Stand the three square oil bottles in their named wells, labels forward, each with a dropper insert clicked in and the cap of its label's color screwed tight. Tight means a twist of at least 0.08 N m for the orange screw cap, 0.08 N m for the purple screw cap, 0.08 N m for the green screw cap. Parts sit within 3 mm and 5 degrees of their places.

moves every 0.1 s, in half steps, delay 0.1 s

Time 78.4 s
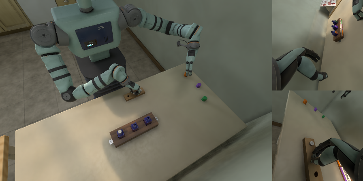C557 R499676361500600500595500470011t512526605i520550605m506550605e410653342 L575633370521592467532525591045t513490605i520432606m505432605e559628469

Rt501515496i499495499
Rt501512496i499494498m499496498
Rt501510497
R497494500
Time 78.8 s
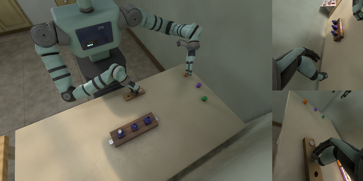C557 R499676361500600500595500470008t512530604i520550605m505551605e410653342 L575633370521592467532525591045t513490605i520432606m505432605e559628469

R497476500
R496456495498502496500
R496446468493508483500
R494442437486512468500
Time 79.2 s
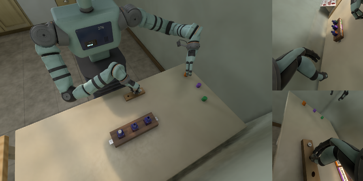C557 R499668358505600497594494467008t512529604i520550605m505551605e410651340 L575633370521592467532525591045t513490605i520432606m505432605e559628468

R491444413482516463500t501512496i498493498m500495498
R491448400483518466500
R494452395488518472500
R497456392492518480500t502512496e471476469
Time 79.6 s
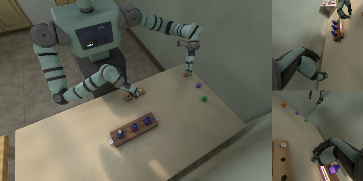C557 R499658339526595486586470459008t512530604i520550606m505551605e400649334 L574633370521592467532525591045t513490605i520432606m505432605e559628469

R498460390498520489500e485466467
R498464390501520498500
R499472396506518509500
R498482407509516514500
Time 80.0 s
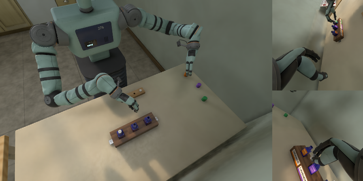C557 R500650312527595482578468446008t512530604i520550606m505551605e400641327 L575633370521592467532525591045t513490605i520432606m505432605e558628469

R497498439506512512500
R497514470503506507500
R497512490
hold
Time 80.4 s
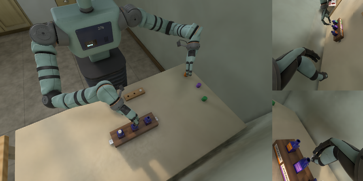C557 R500651303520597485576475440008t512530604i520550606m505551605e402637325 L575633370521592467532525591045t513490605i520432606m505432605e558628469

hold
hold
hold
R498500503
R498504503
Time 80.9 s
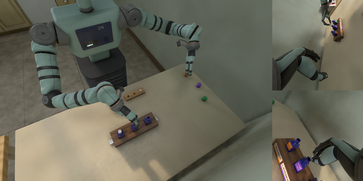C557 R500652303520597484576474440008t512530604i520550606m505551605e402638326 L575633370521592467532525591045t513490605i520432606m505432605e558628469

R498508503
R498508503
R496506502
R495502504
